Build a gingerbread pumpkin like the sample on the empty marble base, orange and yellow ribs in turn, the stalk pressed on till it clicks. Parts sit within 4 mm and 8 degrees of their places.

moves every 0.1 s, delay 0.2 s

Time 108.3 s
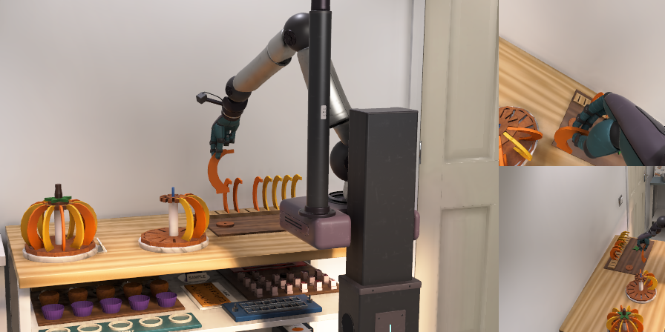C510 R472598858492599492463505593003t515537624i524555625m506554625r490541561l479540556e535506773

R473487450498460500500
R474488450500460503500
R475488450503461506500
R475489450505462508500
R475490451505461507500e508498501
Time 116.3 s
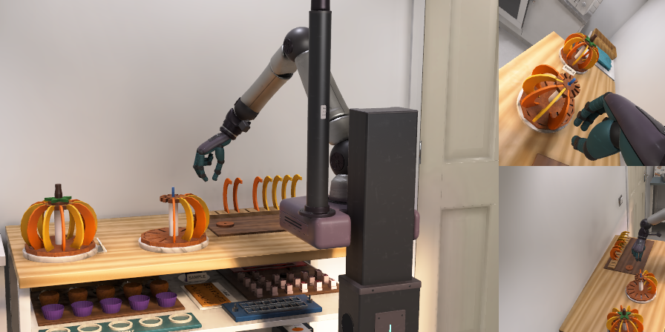C510 R473617870497600508403499477014t514532625i524561625m506561625r490540566l479539559e535516811

R550503570512498503500
R550503569512497503500
R550504569512497503500
R549504569512497503500
R549504570512497503500
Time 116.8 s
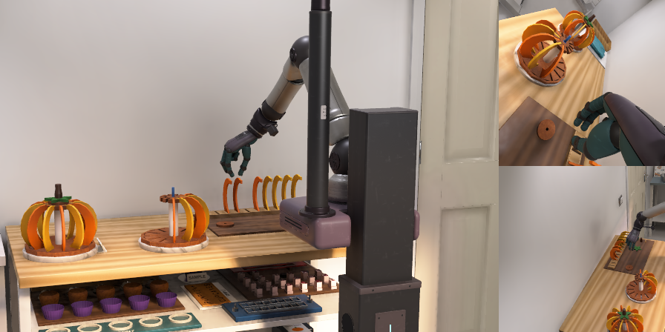C510 R492618899493597525404500473014t514532625i524561625m506561625r490540566l479539559e541523824

R549504570512497503500e521533539
R550504569512498503500e522537539
R549504567511498503500e523541538
R543504559510498503500e523542534
R537505550509498503500e521540529
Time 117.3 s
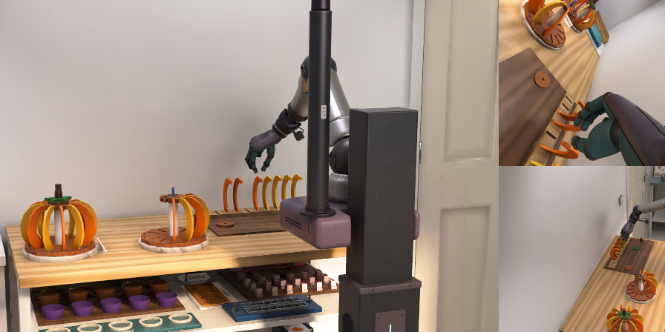C510 R509620926488592538405500470014t514532625i524561625m506561625r490540566l479539559e548533837

R527507537507498502500
R520509527506499502500
R512508515
hold
hold
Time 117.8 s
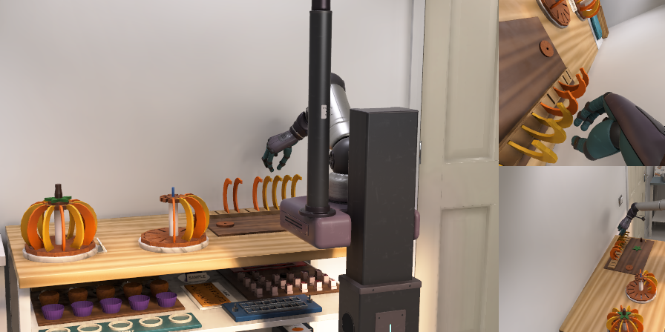C510 R522623945484587547405500468014t514532625i524561625m506561625r490540566l479539559e557549849

hold
hold
hold
hold
R499499499
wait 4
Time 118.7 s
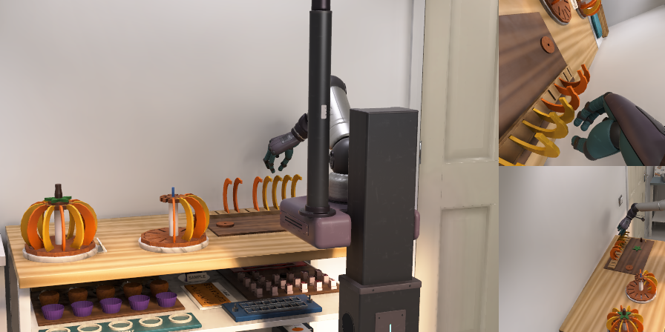C510 R522623946484586548405500468014t514532625i524561625m506561625r490540566l479539559e557550849

R501509498
R502518497
R502524497
R501524498
R500517499
hold
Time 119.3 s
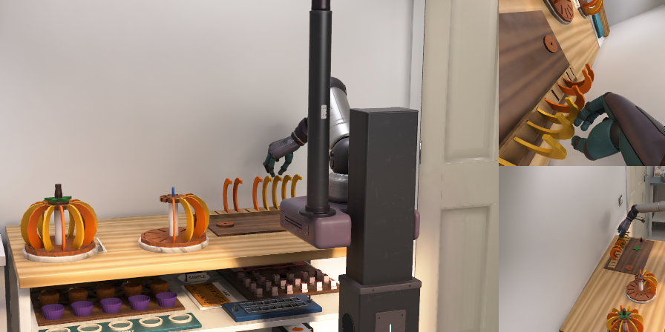C510 R523629945484586548405500468014t514532625i524561625m506561625r490540566l479539559e558552850

R500502499
Rt501507500i500495500m500495500
hold
Ri500495500m500495500
Rt500506500i500495500m500495500
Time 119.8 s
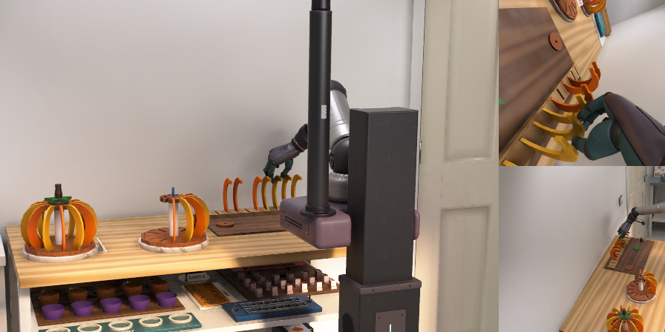C510 R522632945484586548405500468009t515535625i524559626m506559626r490540566l479539559e558554851

Rt500503499i500499500m500498500
Rt500506498i499498499m500498499r500500499l500500499
Rr500500497l500500498
Rl500500497
Rr500500497
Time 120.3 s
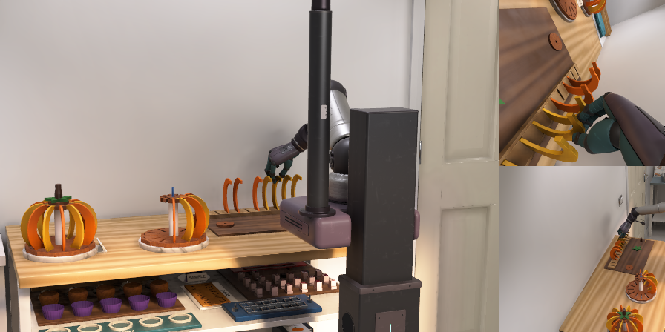C510 R522632945484586548405500468003t515538625i524556626m506556626r490540566l479539559e558554851

hold
hold
R501489497
R502478495500501500500
R504468490499502500500
R506463482499504499500
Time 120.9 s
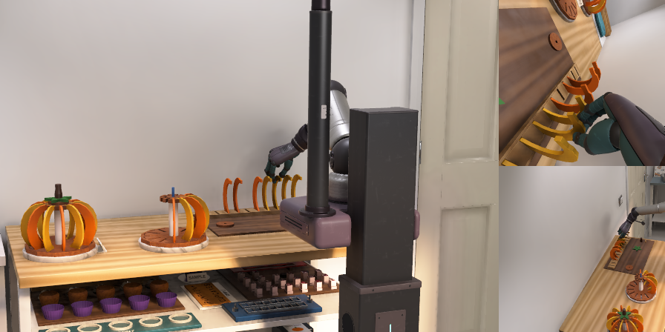C510 R522632945484586548405500468003t515539625i524556626m506556626r490540562l478539556e558553851

R509457471499507499500
R510452459498511499500e496439457
R502452446498514500500e491433445
R489457438497517500500
R469470437497518500500
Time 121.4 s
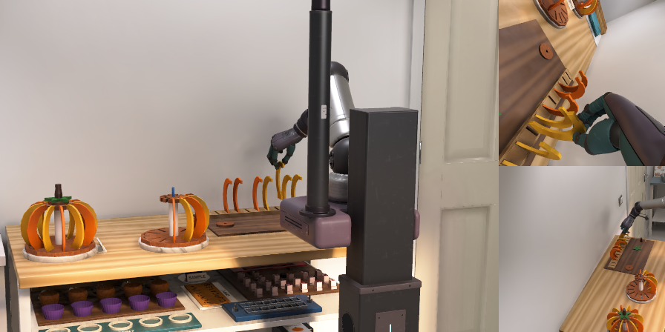C510 R525615935489587548403500476003t515539625i524557626m506556626r490540562l478539556e557531837

R452484439497518499500
R439498444497517499500
R433505448496516499500
R431509452494515498500e466490467
R431509454490515496500e457497471
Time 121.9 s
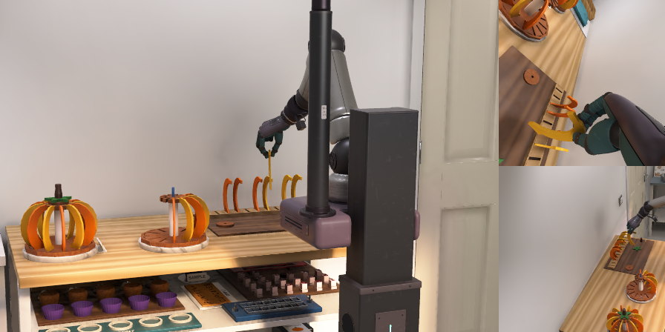C510 R510606911501589546400500501003t515539625i524557626m506556626r490540562l478539556e549514814

R431509456486516492500e444505472
R431508458484517489500e436513472
R435508460488516490500e438516470
R440508461495515493500
R444508459507511503500
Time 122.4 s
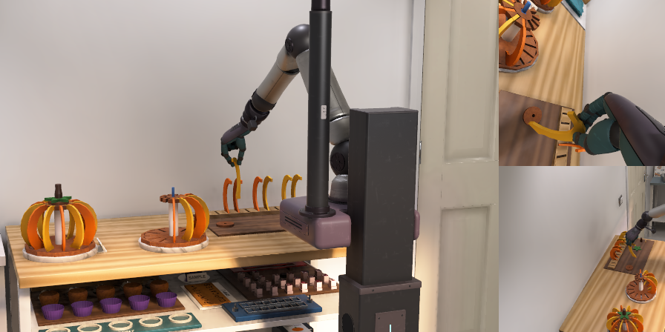C510 R483611893518594529403512521003t515539625i524557626m506556626r490540562l478539556e527516803

R447510457515509511500
R449514452515507512500
R452518450509507508500
R461522454504505504500
R473523462
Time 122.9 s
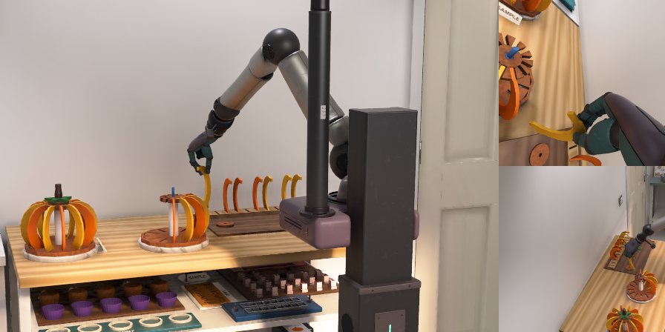C510 R460615876517592535407503536003t515539625i524557626m506556626r490540562l478539556e517517788

R486521473
R494519482
R498513490t501504499m500497498l501501499
R499507495
hold
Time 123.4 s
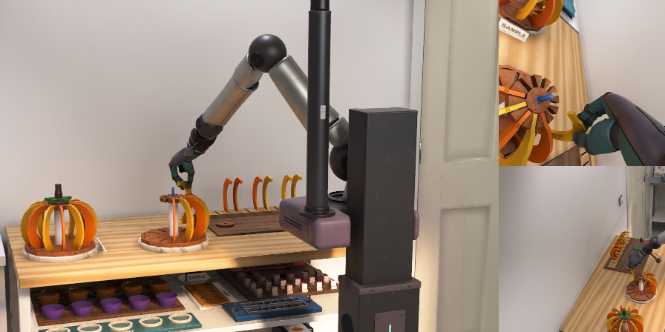C510 R450624863516592536408500540003t515539625i524557626m506556626r490540562l478539556e510521781

hold
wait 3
R502499500
R503499500
hold
hold
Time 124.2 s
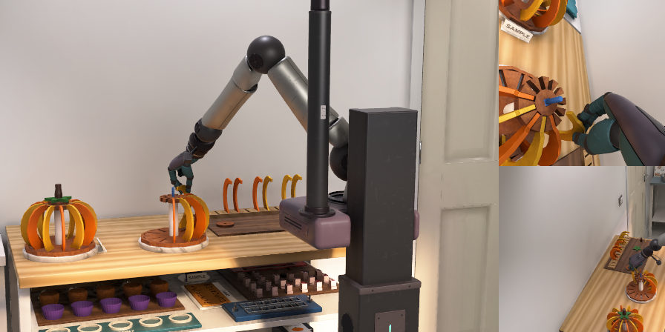C510 R450625863516592536408500540003t516538625i524557626m507556625r490540562l479540556e510521781

hold
hold
R502500500497498500500
R502501500495497500500
R502501501
R501501500498498501500i500498499m499499499
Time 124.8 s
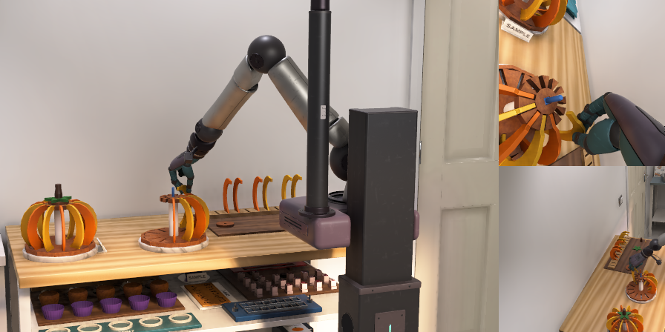C510 R450626863516592535408501539003t516538625i524557626m507556625r490540562l479540556e511520783

R501501499499499501500
hold
R502502500
hold
R502503499
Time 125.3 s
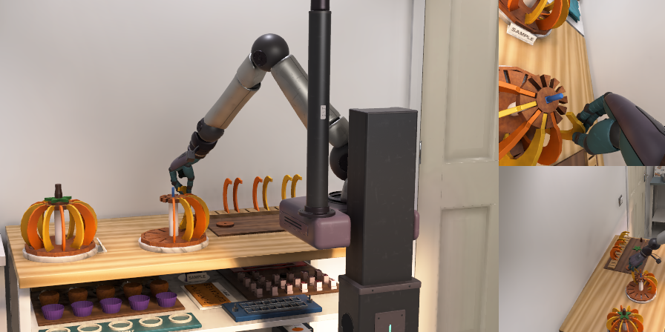C510 R450627863514593532407502537003t516538625i524557625m506557625r490540562l479540556e512520787

R502502499
R502502499
hold
hold
hold
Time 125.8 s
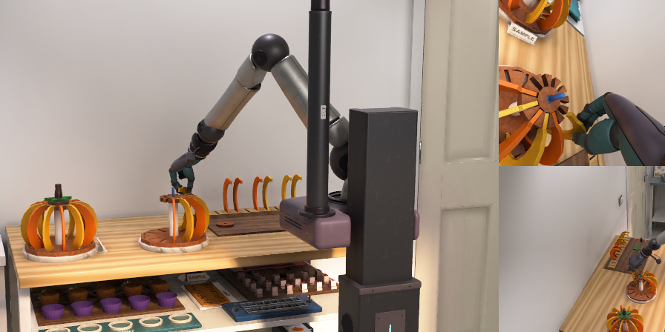C510 R450627863514593533407501537003t515539625i524556625m506556625r490540562l479540556e512520787

R501499499500502500500
R501496499500503500500
R500495499501503499500
R500494499
hold
R502497499501501500500t499505498m500499500
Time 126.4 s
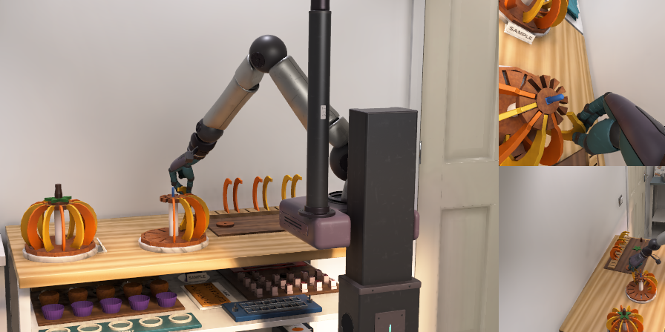C510 R450627863516593533408502539003t515538625i524557625m506556625r490540562l479540556e510521784

hold
hold
hold
R500500500502500501500
R499501500504501502500
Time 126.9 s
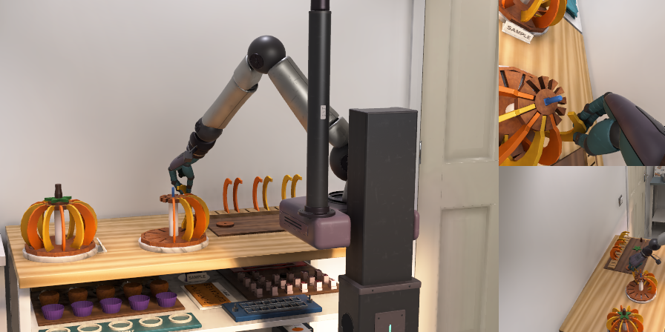C510 R450626863516593533408502540003t515539624i524556625m506557625r490540562l479540556e510521782

R499501500
R499500500
R500500500501500501500
hold
Rt501504499m500498499
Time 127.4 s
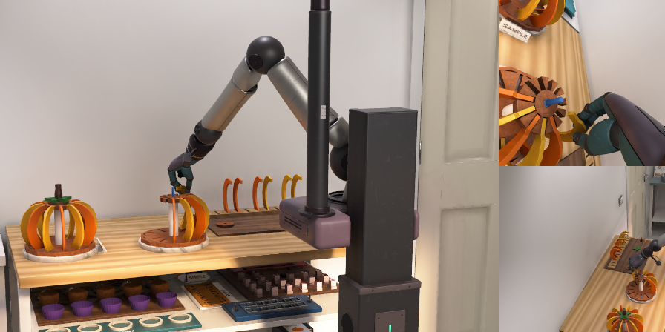C510 R449626863515592536409499541003t515539624i524556625m506557625r490540562l479540556e509521782

R502501500
hold
R502502500
R501502499
R501502499
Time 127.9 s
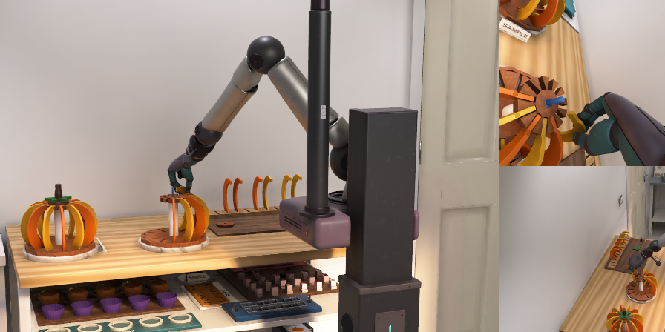C510 R449627863515592536409498541003t515539625i524556625m506557625r490540562l479540556e510521783

hold
hold
hold
R504500499501499501500
R506500498503498502500
R505500497504498501500
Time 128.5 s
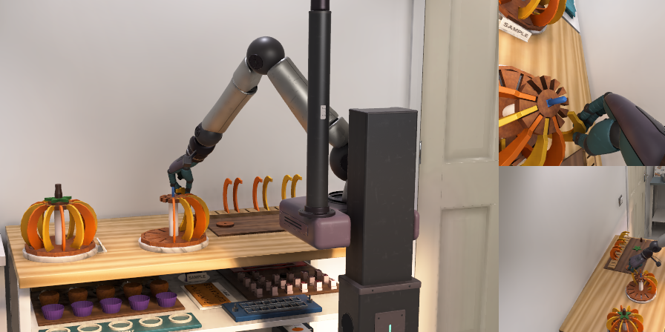C510 R449628863515592536409498541003t515539625i524556625m506557625r490540562l479540556e509522783

R503500496505499500500
R500500495504499499500
R499500494504500499500
R500500495504500499500
R500500495504500499500
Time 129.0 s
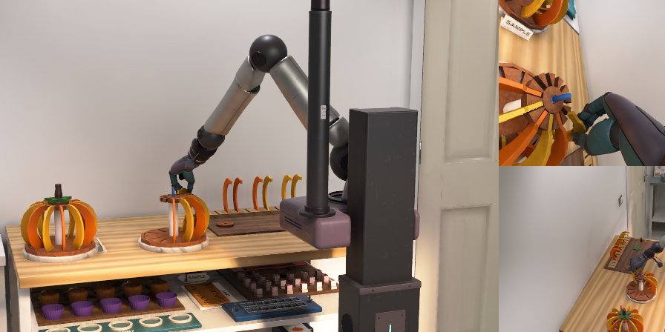C510 R450628863513590541408496539003t515539625i524556625m506557625r490540562l479540556e511521784

hold
hold
hold
hold
R501500499501500500500
